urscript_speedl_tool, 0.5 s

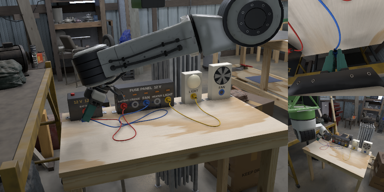R -247 413 957, -49 86 -13, 26 0 -97, 12. Base. Camera 1318, -2 33 94, 100 5 0

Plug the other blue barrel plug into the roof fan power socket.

speedl(in_tool([0.149, -0.013, -0.169, 0.69, 0.03, 1.19]), a=5)
rq_move(254)
set_base([0.000, 0.000, 0.000])
